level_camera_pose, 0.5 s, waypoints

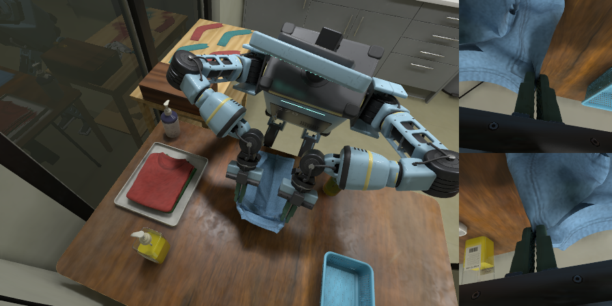R 59 729 317, -15 82 -56, 94 -5 -33, 5. L 211 731 253, -27 81 -52, 92 5 -39, 5. Base. Camera 871, 3 82 57, 100 -4 0
R515682329485582444594495467005 L553683313473581448592505461005 B500500500

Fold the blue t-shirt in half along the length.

R515682330484581444594495467007 L553682313473581448592505461007
